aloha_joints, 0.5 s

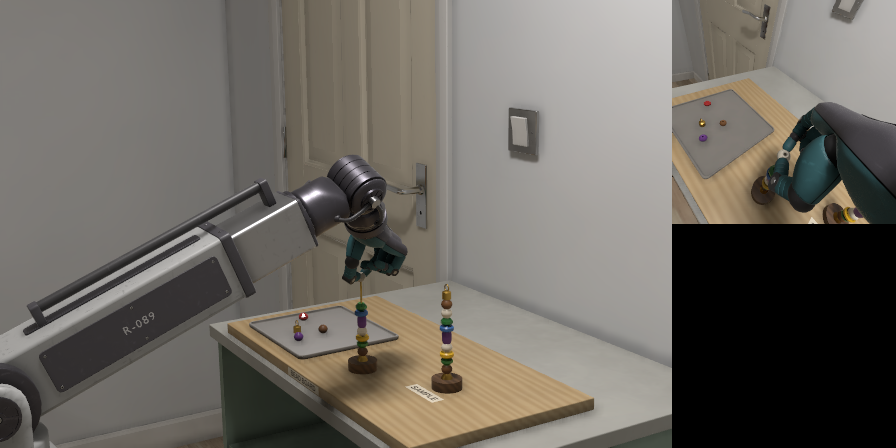R joints 0 112 91 30 -83 -14, 646 118 169, -14 31 -94, 91 41 0, 0, tips 17 34 105, 19 59 104, 7 33 77, -8 29 70, -17 31 62. Torso joints 481. Base. Camera -90 -1268 615, 44 87 -22, 89 -45 -3
[0.007, 1.951, 0.091, 0.528, -1.451, -0.237, 0.00, 0.017, 0.034, 0.105, 0.019, 0.059, 0.104, 0.007, 0.033, 0.077, -0.008, 0.029, 0.070, -0.017, 0.031, 0.062, 0.481, 0.000, 0.000, 0.000]

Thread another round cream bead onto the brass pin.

[0.008, 1.898, 0.079, 0.531, -1.405, -0.264, 0.00, 0.017, 0.037, 0.103, 0.020, 0.055, 0.102, 0.007, 0.033, 0.077, -0.008, 0.029, 0.070, -0.017, 0.031, 0.063, 0.481, 0.000, 0.000, 0.000]
